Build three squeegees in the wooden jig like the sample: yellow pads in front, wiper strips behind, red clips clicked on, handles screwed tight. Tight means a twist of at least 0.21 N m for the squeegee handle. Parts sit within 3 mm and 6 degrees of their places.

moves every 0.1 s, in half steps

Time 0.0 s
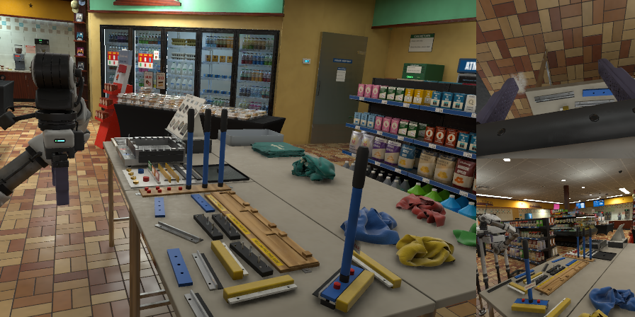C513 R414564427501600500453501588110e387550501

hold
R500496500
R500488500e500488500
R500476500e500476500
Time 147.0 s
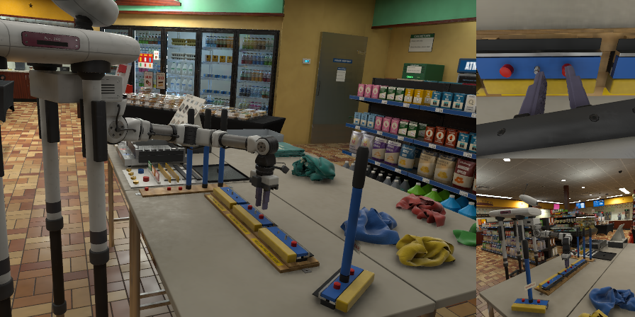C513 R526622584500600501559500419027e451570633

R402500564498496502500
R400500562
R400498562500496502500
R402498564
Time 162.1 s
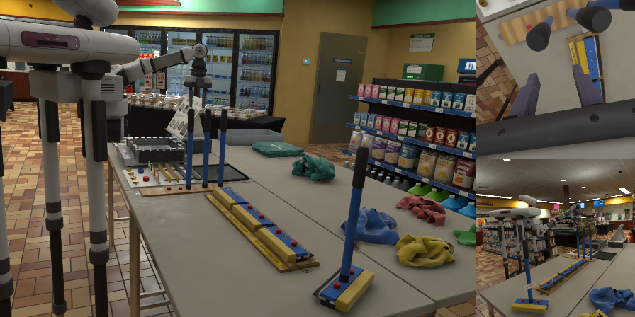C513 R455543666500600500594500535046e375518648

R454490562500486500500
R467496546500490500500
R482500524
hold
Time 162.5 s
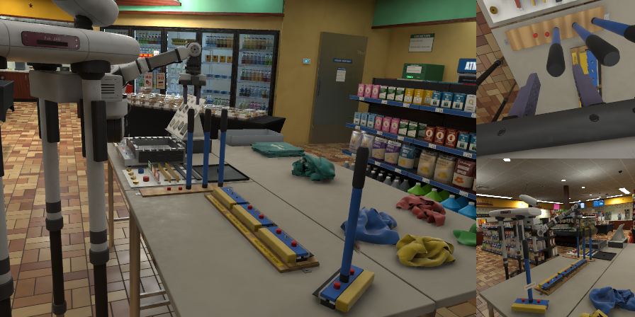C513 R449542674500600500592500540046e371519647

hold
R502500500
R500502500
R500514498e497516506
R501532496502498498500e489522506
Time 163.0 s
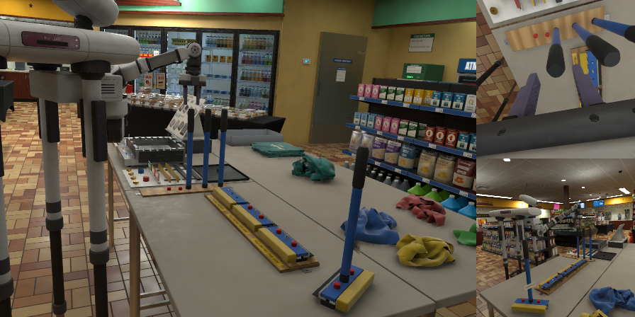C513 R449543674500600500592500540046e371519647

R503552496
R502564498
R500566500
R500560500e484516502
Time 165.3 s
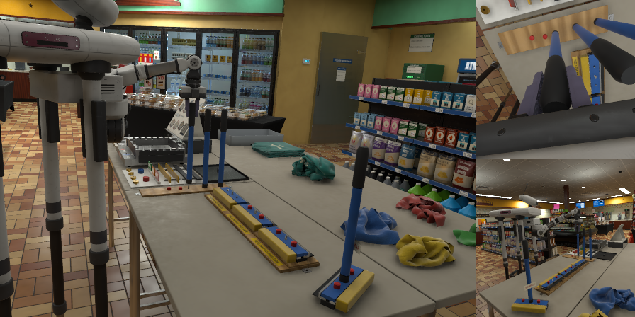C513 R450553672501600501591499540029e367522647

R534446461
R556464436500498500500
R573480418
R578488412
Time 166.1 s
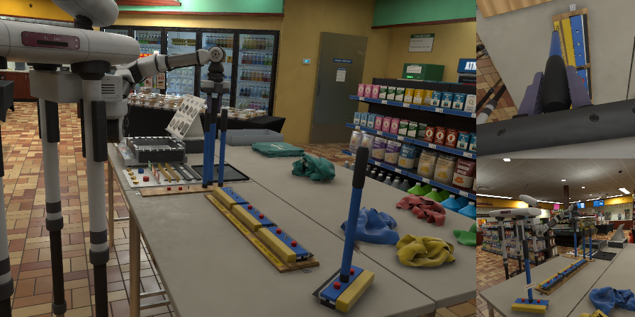C513 R478546641500600501591499542029e389511646

R578500410e589512503
R578500410e588498491
R578498410500498500500
R578498410
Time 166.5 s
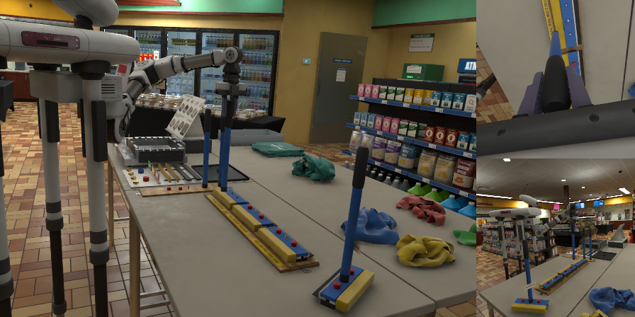C513 R494546623500600501590500543029e407511644

R578500410e598512478
R578500410e601520474
R578502410e599510462
R578500412500498500500
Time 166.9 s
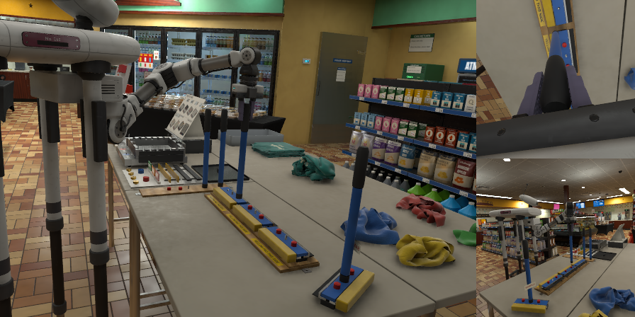C513 R510546605500600500590500543029e427512638

R573498416
R566498425
R551500441
R537500457
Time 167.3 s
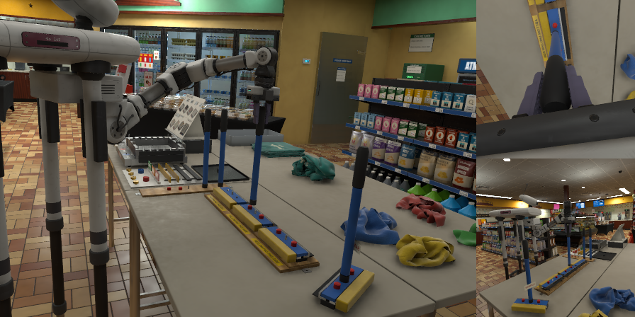C513 R522546591500600500590500544029e443511627

R520500477
hold
hold
R500498500
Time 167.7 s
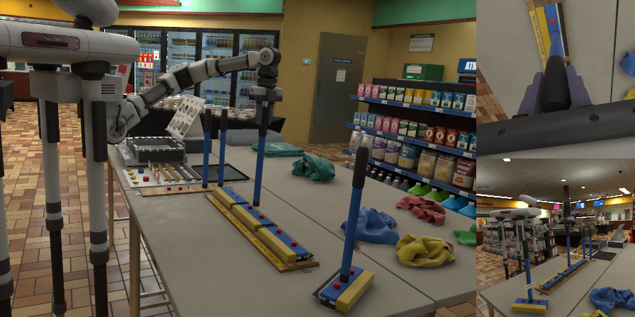C513 R524546589500600500590500544029e445511625

hold
R499502494
R499506490
R499512492
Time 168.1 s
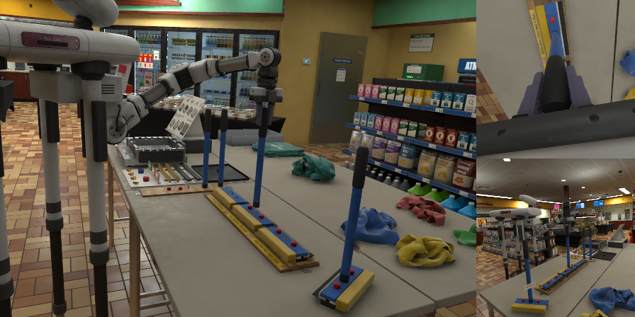C513 R524547587500600500590500544029e445512625

R499516496
R498512500
R500504500
hold
hold
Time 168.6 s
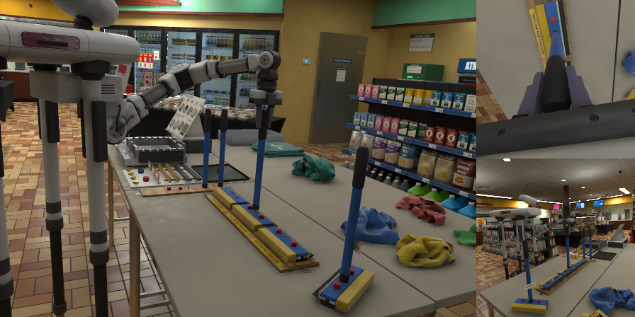C513 R524549587500600500590500544029e446512625

R500502500
R500504500
R500508500
R500510500
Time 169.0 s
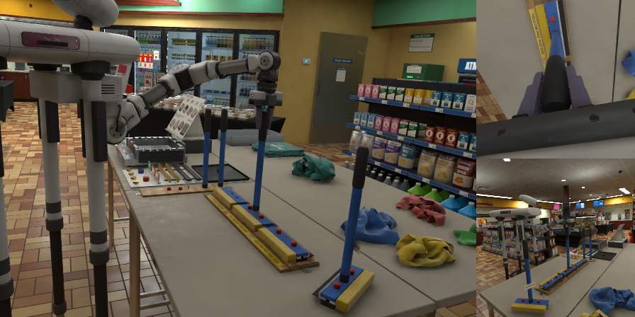C513 R524550587500600500590500544029e446513625

R500510500
R500510500
R500510500
R500510500
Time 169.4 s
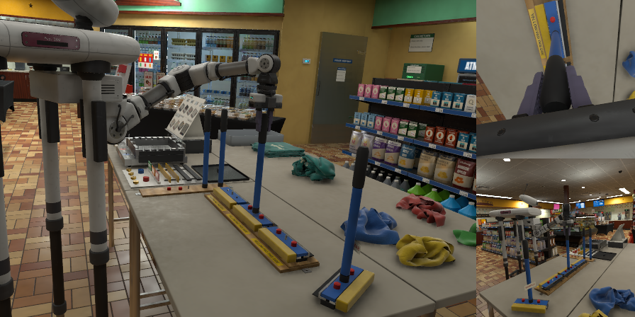C513 R524552587500600500590500544029e446514626

R500508500
hold
hold
R502506500500548502500
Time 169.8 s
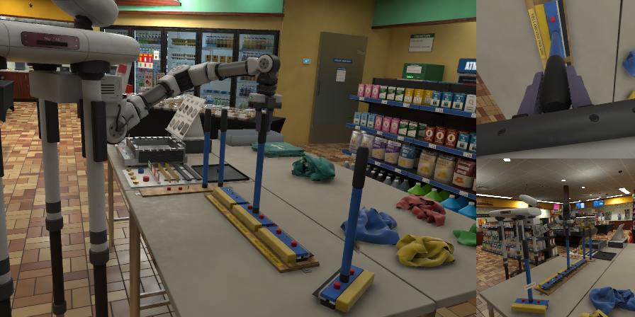C513 R524552587500600500591500542029e445514626

R502506500498596502500
R502506500498622502500e517538509
R504506501498624502500
R504506503498624502500
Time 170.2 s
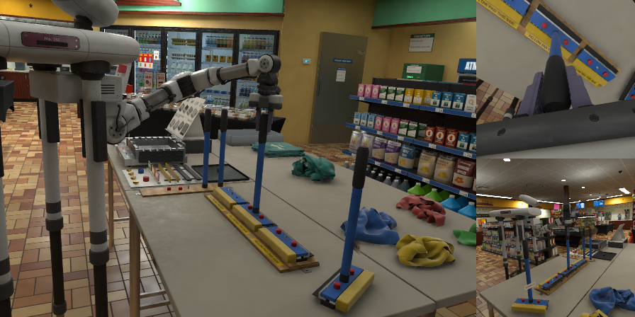C513 R524552588500600500592500462029e448519628

R502506502498626502500
R502506500498626500500
R500508500498626500500
R500506500498624500500e502506502
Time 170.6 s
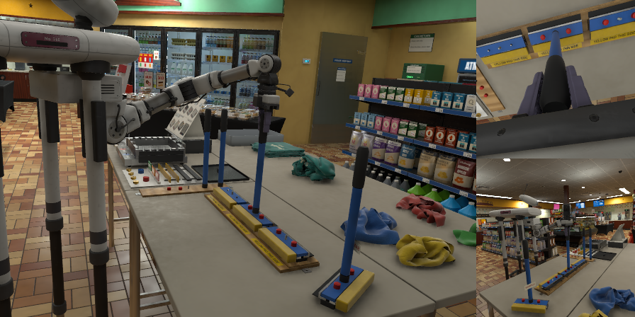C513 R524552588500600499530499405029e450524628

R502508500498624500500
R502508500498626500500e502502500
R502506500498626500500e500498500
R500508500498626500500
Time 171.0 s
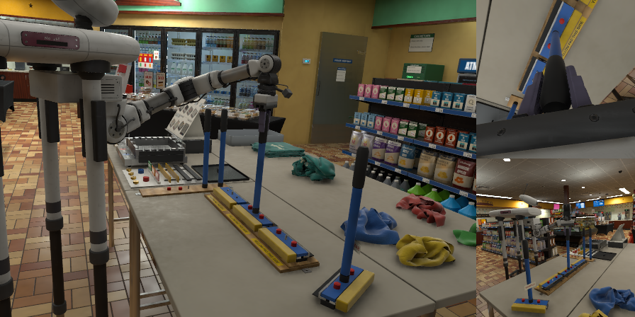C513 R524552588500600499447499415029e450524628

R500508500498626500500e502502500
R502508500498626500500e498498500
R502508500498624500500
R502508500498624500500e500502500
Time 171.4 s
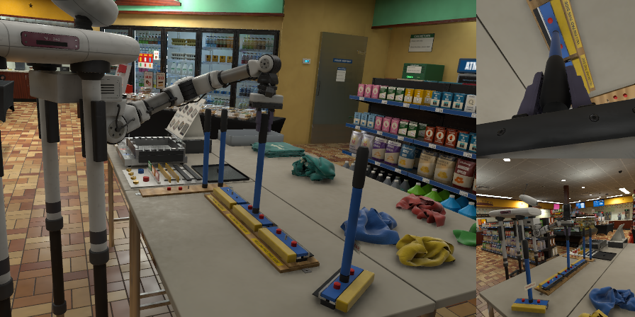C513 R524552588500600499401500486029e450524628

R502508500498626500500e500500500
R502508500498626500500
R502508498498626500500e502506502
R502508500498624500500e498500502
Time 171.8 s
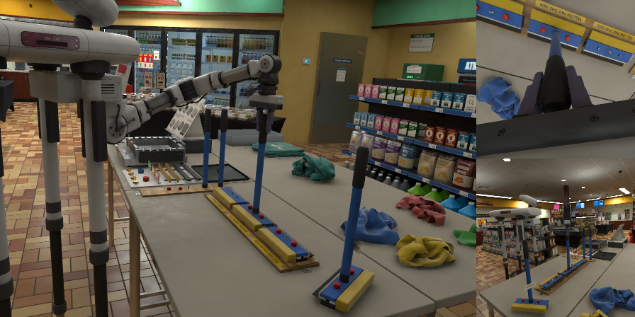C513 R524552588499600499425500567029e450524628

R500508500498624500500
R500508500498626500500e500504502
R502508500498618500500e500498500
R502508500498578500500e498498502
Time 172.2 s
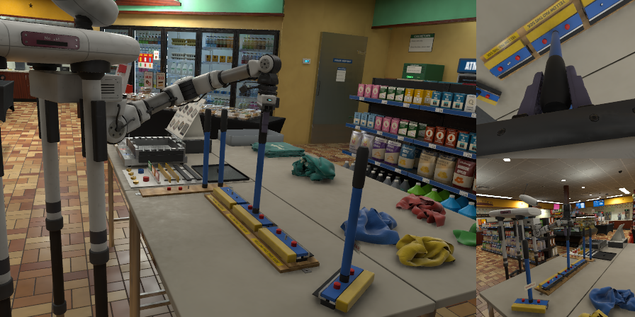C513 R524552588500600499498501600029e450524628

hold
hold
hold
R502508500500502500511
hold
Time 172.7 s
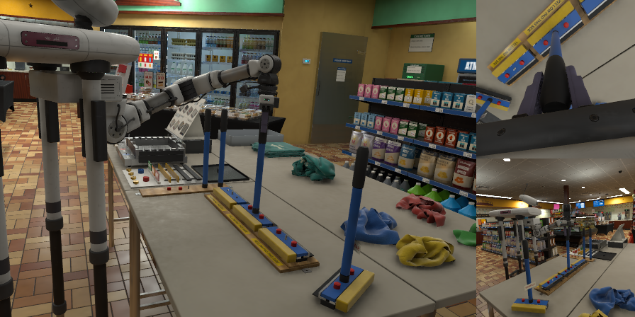C513 R524552588500600499504501600029e450524628

hold
hold
hold
hold
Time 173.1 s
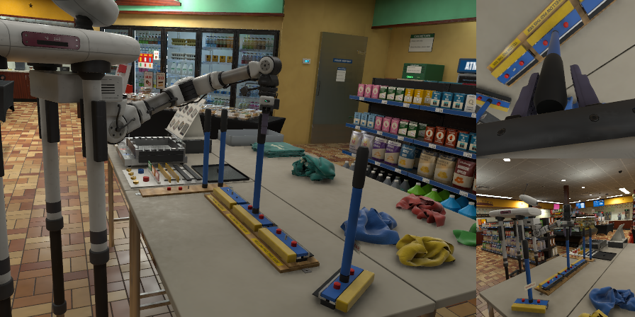C513 R525553588499600499505501600040e450524628

R498496500500474500500
R500494500500428500500
R500494500502392500500
R500496500502378500500
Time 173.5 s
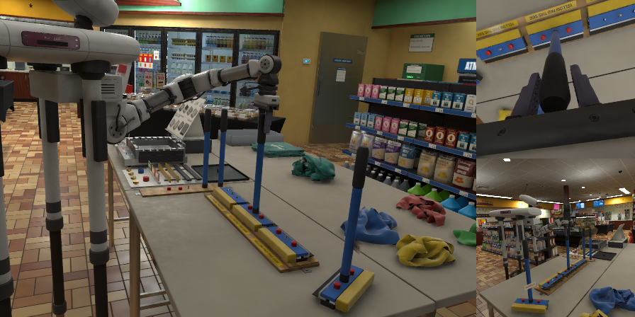C513 R524552588500600499453500589040e449521628

R500498500502376500500
R500500500502376502500
R500500502502376502500
R500500500502376500500
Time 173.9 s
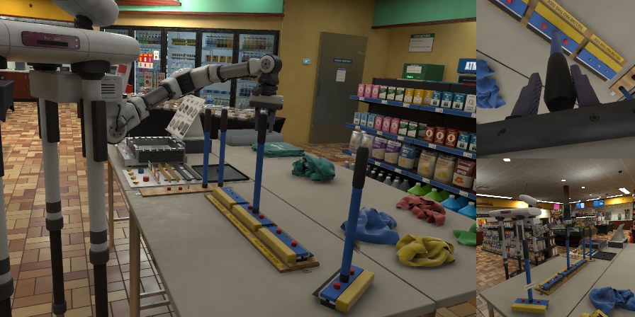C513 R525552588499600499402499521040e447516627

R500500500502378500500e492490499
R500500500502378500500
R500502500502376500500e500504502
R500500500502376500500
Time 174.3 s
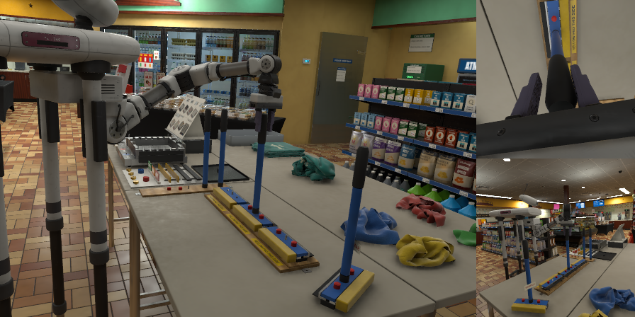C513 R524552588499600499421499439040e446514626

R500500500502378500500e503510505
R500498500502376500500
R500502500502376500500e504508503
R500500500502376500500
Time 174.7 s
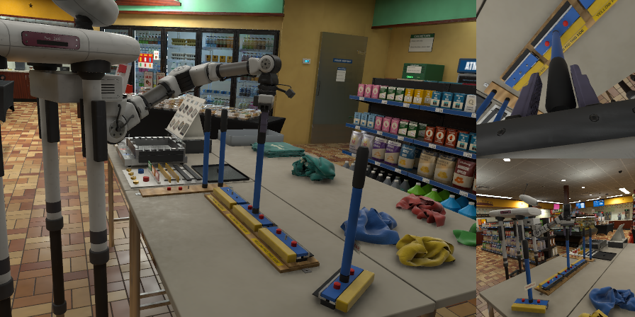C513 R524552588499600499495499400040e446514626

R500500500502378500500e502504500
R500498500502378500500e500500500
R500502500502378500500e504506503
R500500500502376500500e502502500
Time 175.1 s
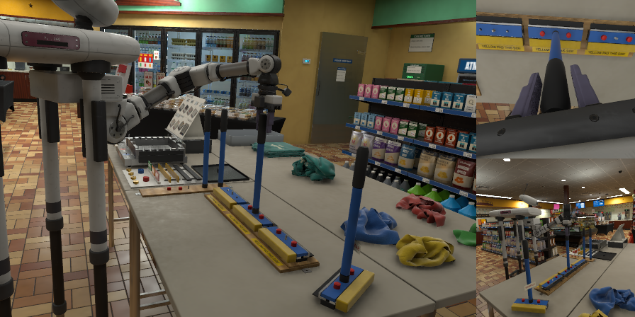C513 R525552588500600499572500431040e446515626

R500500500502376502500
R500500500502376502500e502502498
R500500500502376500500
R500502500502376500500e502506502
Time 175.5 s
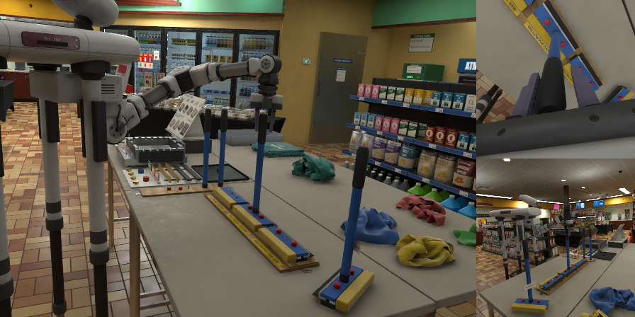C513 R525552588500600499599500511040e446514626

R500500500502402500493
R500500498500450500500e504508503
R500500500500486500500
hold
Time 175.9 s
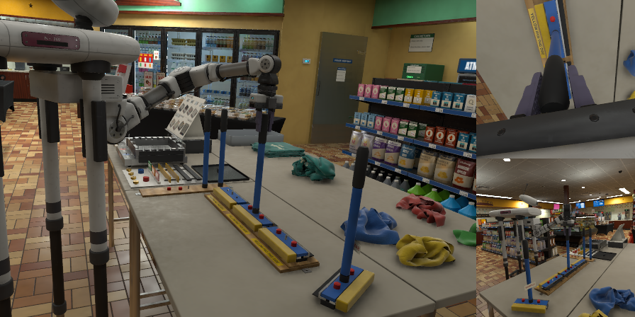C513 R525552588500600499590501543033e446515627

R500500500500500500493
hold
R500500500500500500493
hold
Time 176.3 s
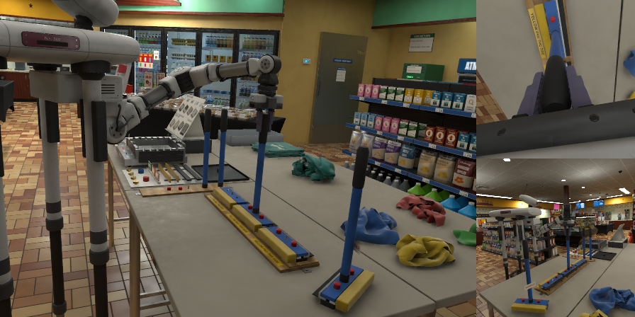C513 R525552588500600499590501543029e446515627

R500500500500526500500
R500500500500572500500
R500500500498610500500
R500500500498624500500
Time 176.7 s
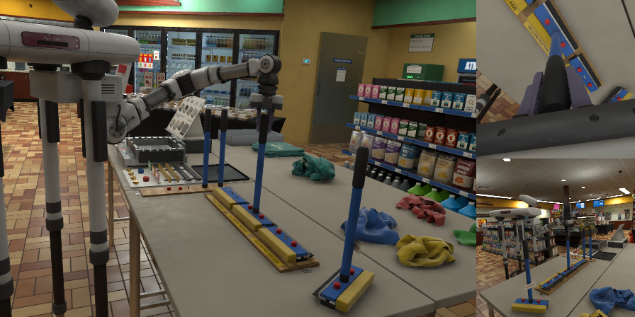C513 R525552588500600499600500491029e447518627

R500500500498624500500
R500500500498624500500
R500500500498624500500
R500500500498624500500
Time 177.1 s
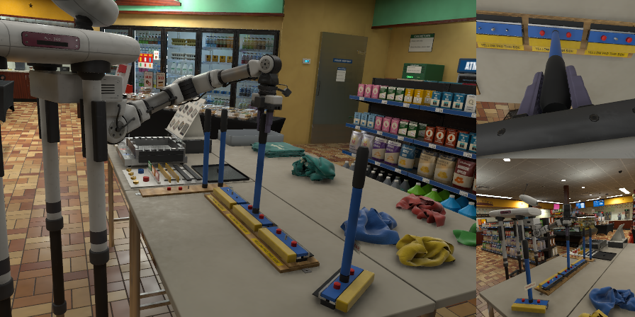C513 R525553588499600499557500418029e449523628

R500500500498624500500e504508501
R500500500498624500500
R500500498498626500500e502506500
R500500498498626500500e498494498
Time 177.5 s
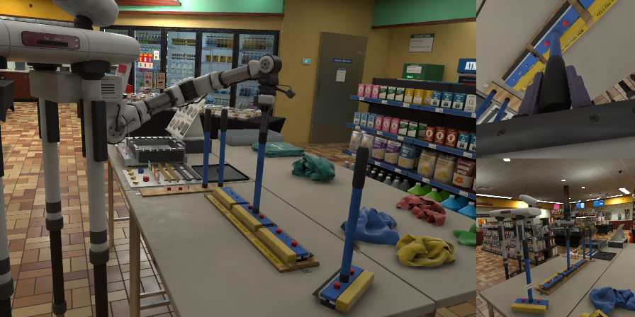C513 R525553588499600499473499404029e450525628

R500500500498624500500
R500500500498624500500e498500502
R500500500498624500500e498496500
R500500500498624500500
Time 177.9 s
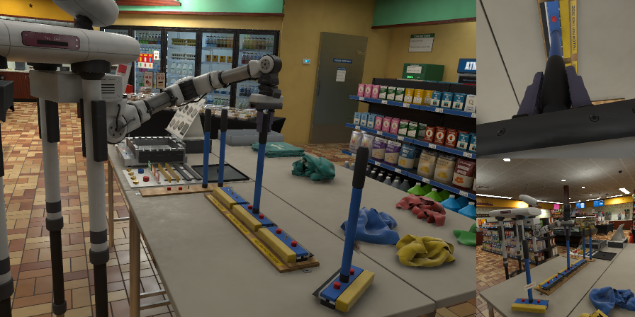C513 R525553588499600499409499458029e450524628

R500500500498626500500e502508500
R500500500498626500500e498498500
R500500500498624500500
R500500500498624500500e500500500
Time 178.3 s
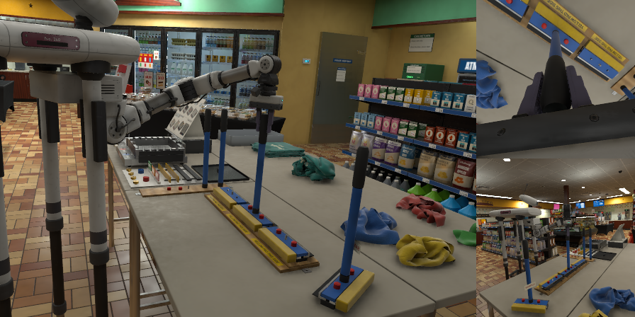C513 R525553588500600499410500543029e450524628

R500500500498624500500e498496500
R500500500498624500500
R500500500498626500500e500500500
R500500500498626500500e498494500
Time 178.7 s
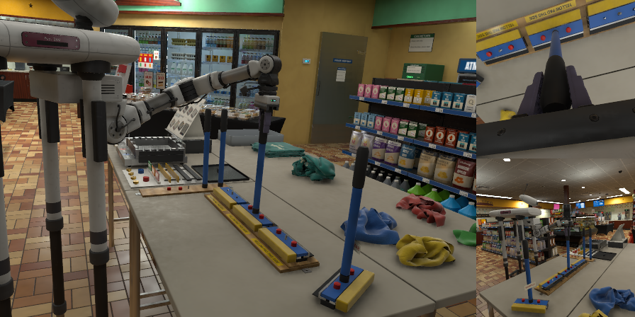C513 R525553588500600499476501597029e450525628

R500500500498598500500
R500500500500552500500
R500500500
hold
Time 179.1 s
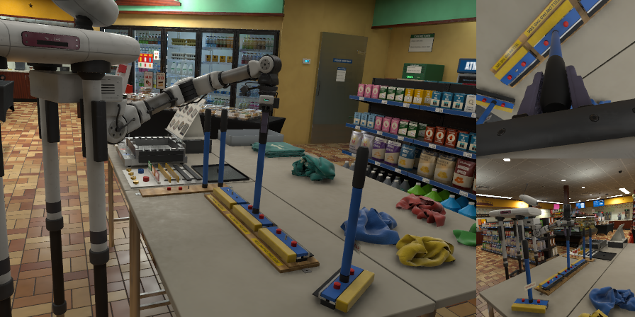C513 R525553588500600499509501600029e450524628

hold
R500500500500500500511
hold
hold
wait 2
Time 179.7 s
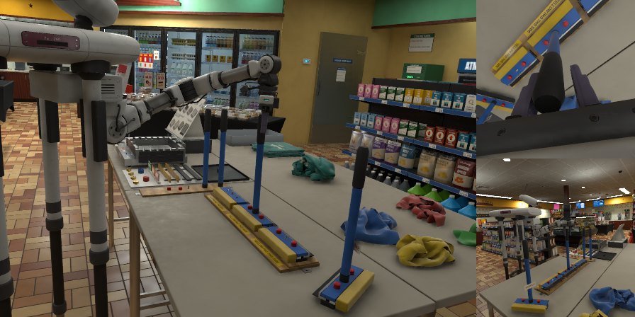C513 R525553588500600499509501600040e450524628

hold
R500500500500474500500
R500500500502426502500
R500500500502390502500
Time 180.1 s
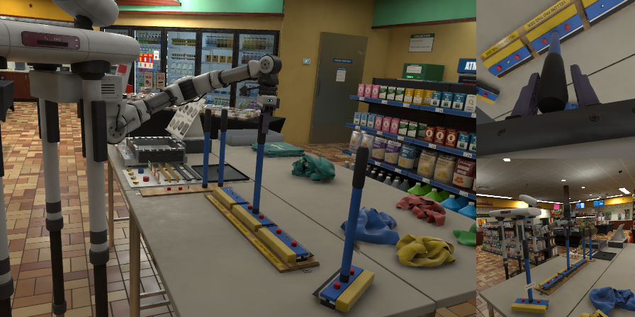C513 R525553588499600499477500597040e450523628

R500498500502378500500
R500500500502376500500
R500500500502376500500
R500500502502376500500e485466494
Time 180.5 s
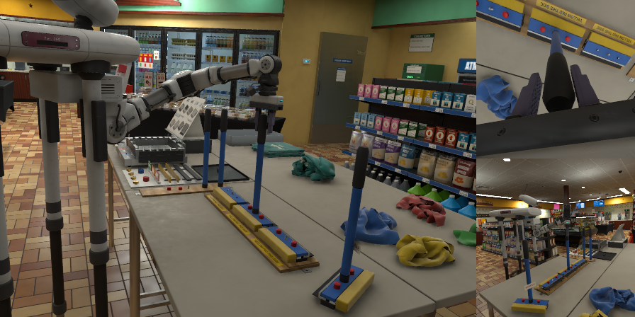C513 R525553588499600499411500546040e448518627

R500498502502376500500
R500498500502374500500e494488497
R500500500502374500500
R500502500502376500500e504510503
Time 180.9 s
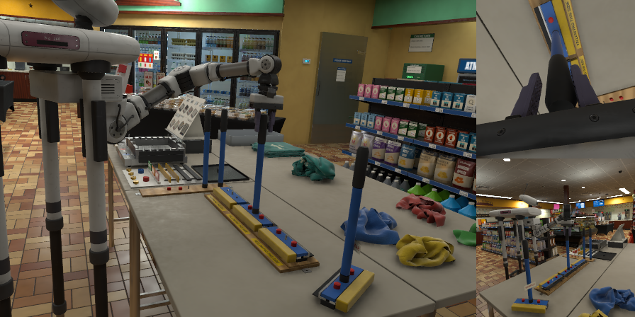C513 R525553588499600500408499460040e446514626

R500500500502376500500
R500500498500376500500e502508502
R500498500502376500500
R500500500502376500500e500502502
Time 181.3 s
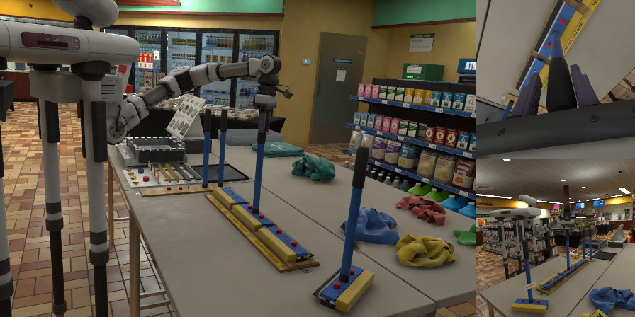C513 R525553588499600499471499404040e446514626

R500500500502374500500e504502501
R500502500502374500500e504508503
R500500500502376502500e500502500
R500500500502376502500e498494498
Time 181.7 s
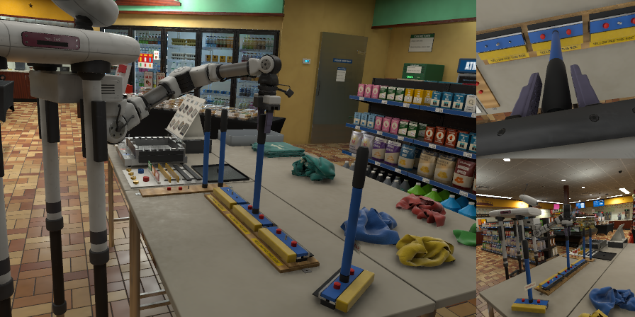C513 R525553588499600499555500417040e446515626

R500500500502376500500e500500500
R500500500502376500500
R500500500502376500500e500504502
R500498500502374500500
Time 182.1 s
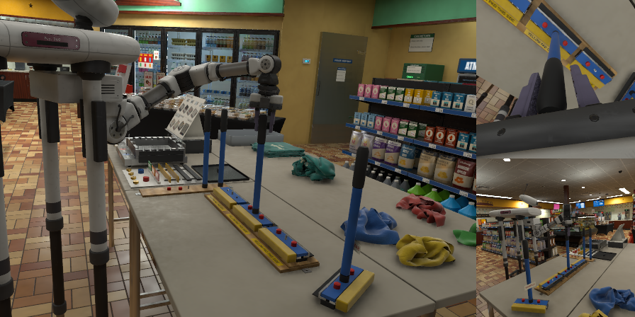C513 R525553588500600499599500489040e446514626

R500500500502376502500e502504500
R500500500502402502493e504506501
R500502500500448500500
hold
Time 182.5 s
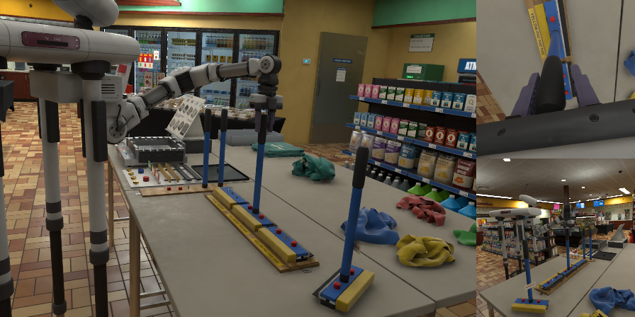C513 R525553588500600499590501543037e446515627

hold
R500500498500500500493
hold
R500500500500500500493
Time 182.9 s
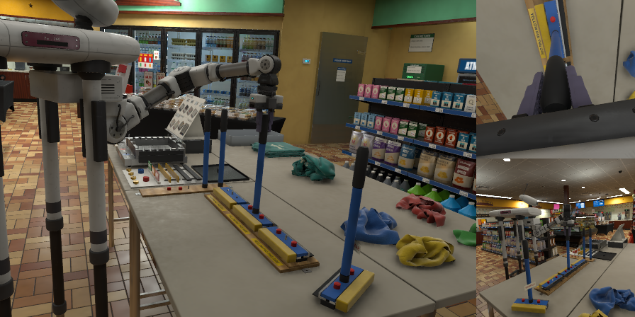C513 R524553588500600499590501544030e446515627

hold
R500500500500526500500
R500500500500574500500
R500500500498610500500
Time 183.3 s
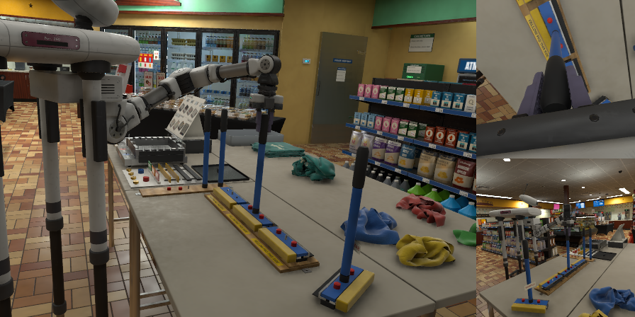C513 R524553588500600499599500512029e446516627

R500500500498622500500
R500500498498624500500e516532504
R500500498498624500500
R500500500498624500500
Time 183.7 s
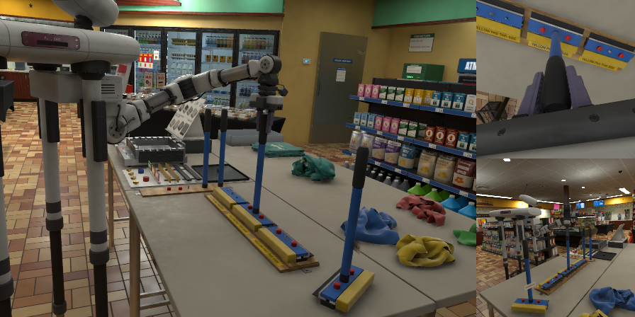C513 R525553588500600499574500432029e449522628

R500500500498624500500
R500500500498626500500e502504500
R500500500498626500500
R500500500498624500500e500502500
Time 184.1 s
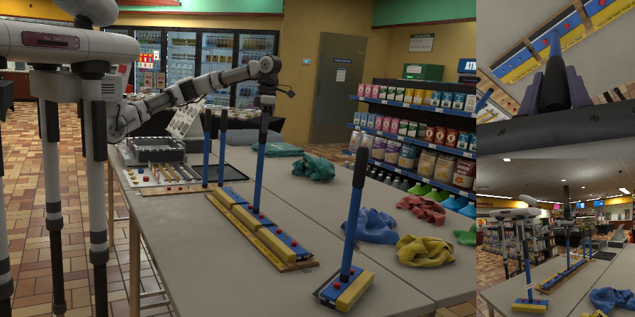C513 R524553588499600499495499400029e450524628

R500500500498624500500e496494499
R500500500498624500500
R500500500498624500500e500502500
R500500500498624500500e498498500
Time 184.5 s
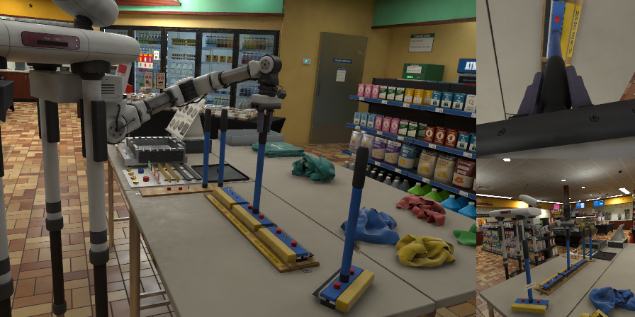C513 R525553588499600499421499439029e450524628

R500500500498626500500
R500500500498626500500e500500500
R500500500498624500500e498496500
R500500500498624500500
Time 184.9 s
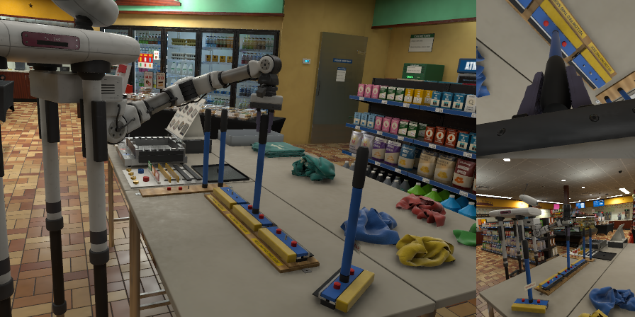C513 R524553588499600499402500522029e450524628

R500500500498624500500e502506500
R500500500498624500500e498496500
R500500500498624500500
R500500498498626500500e500500500
